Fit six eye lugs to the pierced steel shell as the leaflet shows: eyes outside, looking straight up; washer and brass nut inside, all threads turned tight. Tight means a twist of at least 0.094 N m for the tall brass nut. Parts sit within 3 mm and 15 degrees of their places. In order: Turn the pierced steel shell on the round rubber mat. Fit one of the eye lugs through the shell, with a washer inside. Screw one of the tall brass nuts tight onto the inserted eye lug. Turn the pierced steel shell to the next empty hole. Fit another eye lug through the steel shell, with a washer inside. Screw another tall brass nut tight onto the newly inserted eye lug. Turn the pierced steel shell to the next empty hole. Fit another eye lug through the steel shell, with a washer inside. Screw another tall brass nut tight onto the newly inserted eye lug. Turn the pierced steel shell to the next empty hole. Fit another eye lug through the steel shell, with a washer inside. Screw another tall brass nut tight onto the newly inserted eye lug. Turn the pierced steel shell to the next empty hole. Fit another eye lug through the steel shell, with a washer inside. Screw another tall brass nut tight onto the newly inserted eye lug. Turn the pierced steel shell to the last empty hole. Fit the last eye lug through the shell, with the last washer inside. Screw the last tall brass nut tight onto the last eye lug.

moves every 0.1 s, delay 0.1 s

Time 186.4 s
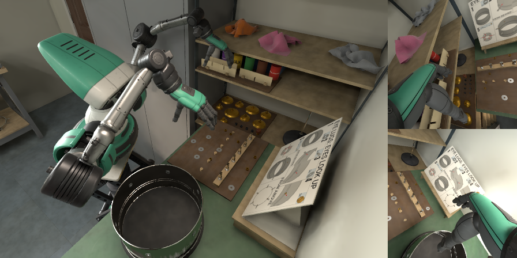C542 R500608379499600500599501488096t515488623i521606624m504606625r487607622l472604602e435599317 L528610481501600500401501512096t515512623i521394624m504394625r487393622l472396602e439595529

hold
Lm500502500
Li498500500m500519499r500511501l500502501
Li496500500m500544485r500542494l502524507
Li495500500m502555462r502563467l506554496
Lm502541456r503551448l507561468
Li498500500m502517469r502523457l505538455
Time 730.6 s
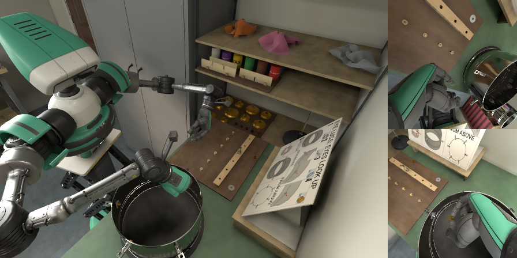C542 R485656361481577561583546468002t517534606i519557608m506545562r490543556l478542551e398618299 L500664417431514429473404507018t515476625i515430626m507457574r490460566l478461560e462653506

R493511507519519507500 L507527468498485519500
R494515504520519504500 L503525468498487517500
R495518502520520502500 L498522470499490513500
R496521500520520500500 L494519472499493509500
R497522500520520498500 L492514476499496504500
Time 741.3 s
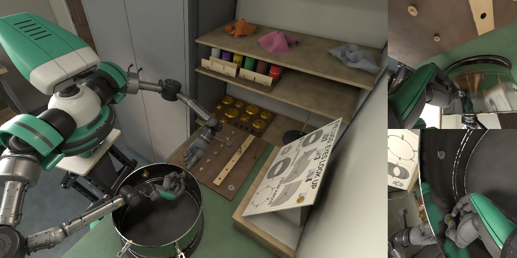C542 R488679377551500586551581470002t517534606i518558608m506545562r490543556l478542551e383642295 L496679386449500414527405484000t517463624i517446625m507455565r490458557l478459552e471650488

L499499499510500517500t500492497i501508497m500500499
Lt501491497i501509496m500500498r500499499l500499499
Lt501490497i501511496
Lt502488496i502511495
Rt500506497i502491495 Lt502495499i501505499r500500499
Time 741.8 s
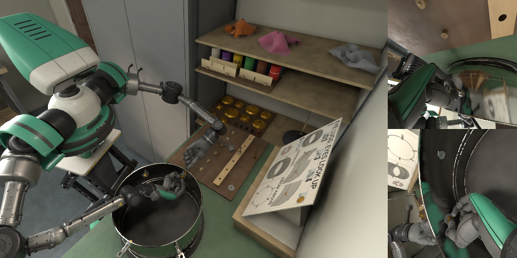C542 R488680377551500586551581470002t518534606i518557608m506545562r490543556l478542551e383642295 L496679386449500414545415473000t515462624i516447625m507455563r490457557l478458551e473649482

R500500500503500505500t500507497i502490495 L500500499497500494500t502493498i501506498e500496506
R500499500506500510500e505493500 L500500499492500487500t501495498i500505498
R500499501510500517500 L499499499486500478500t501493498i501507497
R500499501513500522500 L499500499482500472500t501495498i501506498m500500501r500500501
R501498501516500526500 L500500500479500466500l501501501
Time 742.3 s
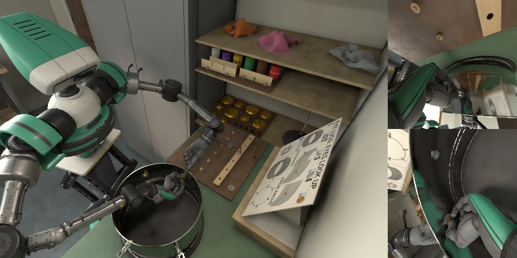C542 R488680376551500586539589477002t517534606i518557609m506545562r490543556l478542551e385639295 L496679386449500414530406482000t516462624i516447625m507455563r490457556l478458551e472649487

R501498502517500529500 L500500499477500463500t500493498i501507498
R501498501519499531500 L500499499476500461500t500492498i502509497m500500499e483509532
R501498501519499531500 L500499499476500461500t500490497i502510496r500500499l500499499
R501498501519500531500 L500499498475500461500t500489496i502511495
R501497501519500531500 L500499498475499461500t500488495i502512495
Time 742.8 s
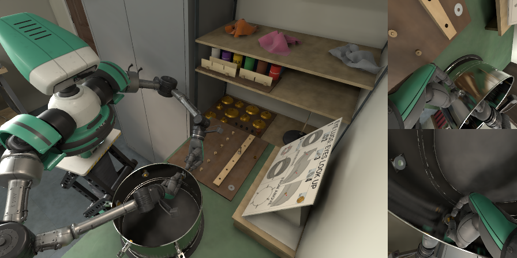C542 R488679377551500586489599506002t516534606i518557609m506545562r490543556l478542551e391639297 L496679386449500414465409521000t516462624i517447625m507455563r490457557l479459552e464653503

R501497502519500531500 L499498498475499461500
R501497501519500530500e519506509 L499498499475500461500
R501497501518500528500 L499498499477500464500t500489496
R502497501516500525500 L500499499479499468500
R501497501512500520500 L499499499483499475500
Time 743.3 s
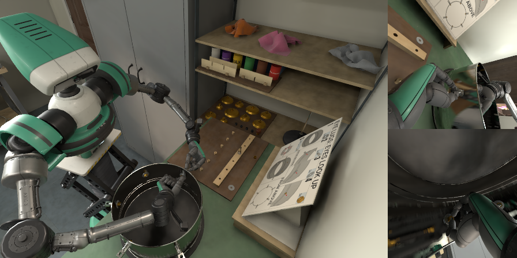C542 R488679377551500586441573535002t517534606i518558609m506545562r490543556l478542551e399643301 L497679386449501414419467548000t516461623i517447625m507455563r490457556l478458551e451669507

R501497501509500514500 L499500500487500482500
R500498501505500507500 L499500500493500491500
L499500500497500497500
Lt501490497i501511496
Lt501492498i501510497
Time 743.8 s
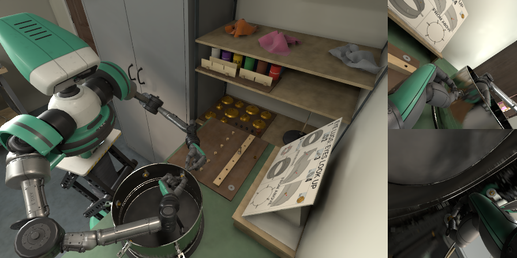C542 R488678377551500586427553543002t517534606i518557609m506545562r490543556l478542551e402645303 L497679386450501414414500550000t515461623i517447625m507455563r490457556l478458551e442681501

Rt501505498i502492495 Lt502489497i502512496
Rt500502500i500497499 L499500499501501502500t502488496i502512495
R500499501499500499500t500499500i500501500 L498499499502501504500
R500499501497500495500i499502500 L498499499505500509500e511486510
R499499501494500491500t500497500i500502500 L498500499508500514500
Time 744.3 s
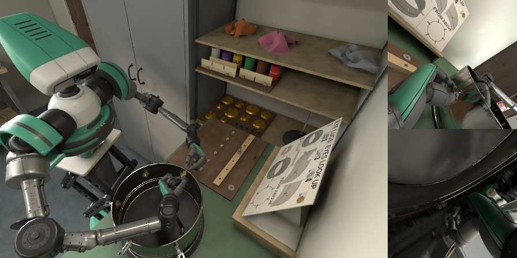C542 R488678377551500586427554543002t518534606i518558609m506545562r490543556l478542551e402645303 L497679386449500414414497551000t515462624i517447625m507455563r490457556l478458551e442681501

R499500501491500486500t500497501i500502500 L498500499514501523500
R499501500489500481500t499494500i499507499m500499502r500499501l500499501 L498500500519501531500
R500501500486500477500t500497500i499507499m500499506r500500503l500500503 L499500501524501538500
R500501499484500475500t500499500i499504499r500498506l500499503e487490492 L499501501527500542500
R499500500484500474500m500500506r500499503l501497504 L499501501528500543500
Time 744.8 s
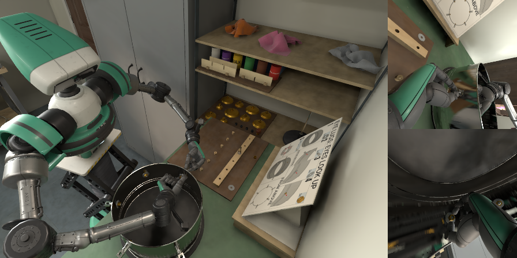C542 R488678377551500586446578532011t517528606i517565608m506544565r490542557l478541552e398643300 L496679386449499414427447544000t515462624i516447625m507455563r490457556l478458551e455663508

R498500500484500474500i500499500m500500506r500497504l501498505 L499500501528500543500
R499501501484500474500i500499500r500498503l500500503 L499499501528500544500e524480473
R500501500484500474500m500500503r500499503l500501503 L500499501528500544500
R500501500484500474500r500500502l500500502 L500499500527501544500
R500501500484500474500 L500499500527501544500
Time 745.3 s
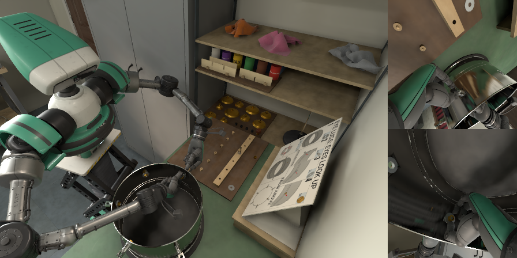C542 R488679377551500586495600503010t517529606i517565608m506544573r490540564l478540558e390639296 L496679386450500413500400500000t515462624i517447625m507455563r490457556l478458551e469649494

R500501500484500474500r500501502e491493496 L499498499527501544500
R500501499484500474500 L499498499526500543500
R500500500486500476500 L499498499524500540500
R500500501487500479500 L499499499521500536500
R500500500490500484500 L499499499516500528500
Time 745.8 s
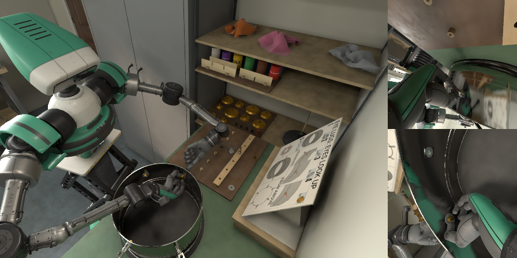C542 R488680377550500586535591479010t517529606i517565608m506544574r490540566l478539560e386638295 L496679386449501414562431463000t515462624i517447625m507455563r490457556l478458551e474648475

R500500499493500488500 L499500499511500519500
L499500499505500510500
L499500499501500504500t502492497i501507497
L500500500t501496499i500503499
Lm500500501r500500501l500501501
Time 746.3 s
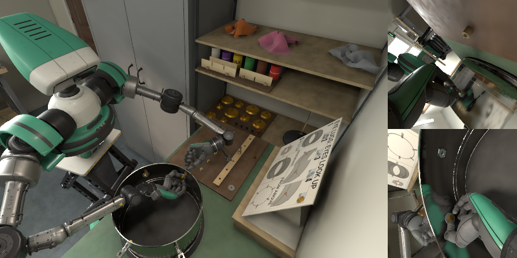C542 R488680377550500586551581471010t517529606i517565608m506544574r490541566l478539560e384641295 L496679386449500414579460453000t515462624i517447625m507455563r490457556l478458551e473649463

Li501504499
R500500500500500501500t500502500i500497500 Lm500500502
R500500500504500506500t500505500i501495500 L500500500499500499500
R500500500508500512500i501495500 L500500500499500498500
R500499500509500515500i501495500 L500500500499500497500
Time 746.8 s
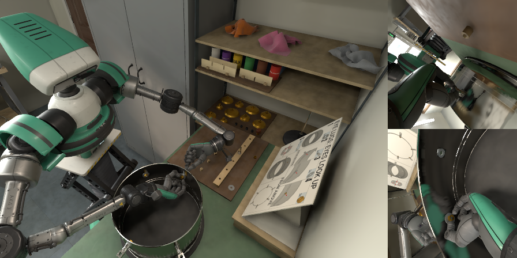C542 R488680377550500586548583472007t517531607i518563608m506544574r490541566l478539560e385640295 L496679386449500414579459454000t516462624i517446625m507455565r490457557l478459552e473649462

R500499500507500514500t500497500i500495500 L500500500499500497500
R500500500505500509500i500495500 L500500500498500497500
R500500500503500504500t500500499i500499499 L500499500498500497500e501496506
R500499500502500504500t501505498i501497497m500500498r500500498l501500498 L499499500495500493500
R500499500503500507500t501508497i501495496m500500497r500500497 L499499500492500487500
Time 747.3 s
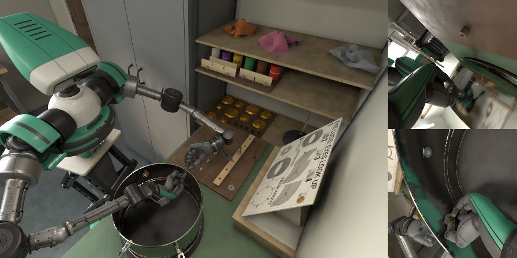C542 R488680377551500586531593482005t517531607i518557608m507544574r490541566l478539560e387636295 L496679386449500414576454455000t516462624i517446625m507455565r490457557l478459552e474648465

R500499501506500511500i501494496m500500497l501500497 L500500501487500479500
R500499501509500514500t501507497i501492496m500500497r500500497 L500500501483500473500
R500499501510500517500m500500497r500500497l501500497 L500501500480500468500t500494498i500507498
R500498500511500518500m500500497r500500497 L500501500479500465500t500492497i501508497m500500499e494499542
R500498500512500519500m500500497r500500497l500500498 L500500500477500463500t500491497i501509497r500500499
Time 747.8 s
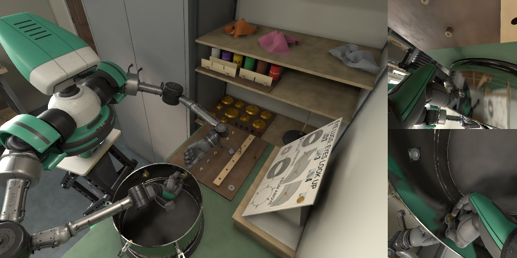C542 R488680377551500586511599493002t518534606i518557607m507544569r490540562l479539556e389637296 L496679386449500414550419470000t516462624i516446625m507455565r490457557l478459552e473648479

R500499501512500519500m500500497r500500497l500500498 L500500500477500463500t501489496i502510496m500500498l501499499
R500499501512500519500 L501499500477500463500t501488496i502511496
R501499500512500520500m500500497r500501498l500501498 L501499499477499463500i502512495
R501499500512500520500 L500499499477499463500t500487495e483508530
R501499500512500519500 L500499499477500463500
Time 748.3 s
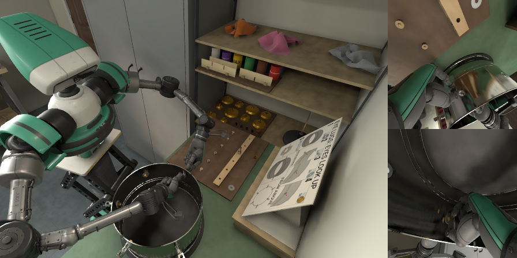C542 R488679377551500586476596514002t518534606i518557608m507544565r491540558l479540553e393639298 L496679386449500414486401508000t516462624i516447625m507455563r490457556l478458551e467651499

R501499500512500519500m500501499r499501499l500501499 L500499499476500463500
R501499500512500520500 L500499499476500463500
R501499500511500520500 L499499499476499463500
R501499501511500519500r500501499l500501499 L499498499476499464500
R501499500511500517500 L500499499478500466500
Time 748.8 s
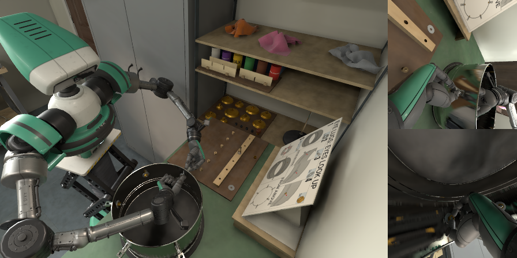C542 R488678377550500586445577532002t518534606i518558608m507545563r490542557l478541551e399642301 L496679386449501414430442541000t516461624i516447625m507455563r490457556l478458551e457660508

R500499500510500516500 L500499499480500470500
R500499500507500513500e508501504 L500499499484500477500
R500499500505500509500 L500500500488500484500
L500500500493500491500
Lt500493498i501508497
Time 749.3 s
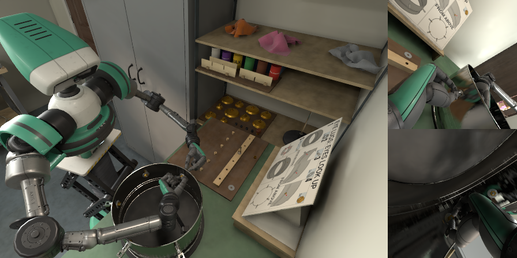C542 R488678377550500586427554542002t518534606i518558608m507545563r490542556l478542551e403644303 L496679386449501414414496551000t516461623i516447625m507455563r490457556l478458551e444679502

R500500500500500500500 Lt500496499i501504499
L499499500499500501500m500500501l500501501
Lr500500501
Li501505498m500500502
hold
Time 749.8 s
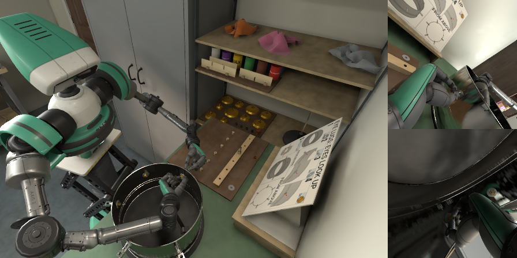C542 R488678377550500586427553543002t518534606i518558608m507545563r490542556l478542551e403644303 L496679386449500414414499551000t516462624i517446626m507455564r490457557l478459551e442681501

hold
hold
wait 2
Rt500503499i501495498 L499500500501500501500
R500500500499500499500t501500500i500499500 L499500500502500504500
R499500499497500495500t500499500i500501500 L499500499505500508500
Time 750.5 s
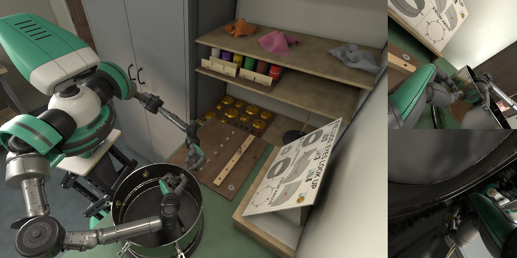C542 R488678377550500586427554542002t518534606i518558608m507545563r490542556l478542551e403644303 L496679386449500414414498551000t516462624i517446625m507455565r490457557l478459552e442681501

R499500499495500491500t500498500i500502500 L499499499509501514500e518476514
R500500500491500486500t500497501i500502500 L499499499514501523500t500494498l501500501
R500500500488500481500t500497500i500503500 L498500500519501531500t501493498i501507498m500500499
R499501500486500477500t500496500i499506499m500499504r500500503l500499503 L498501500524500537500t502491497i501508497r500500499l500499500
R499500499485500475500t499498500m500499506r500499504 L498501500527500541500t502490496i501510496m500500498l500499499
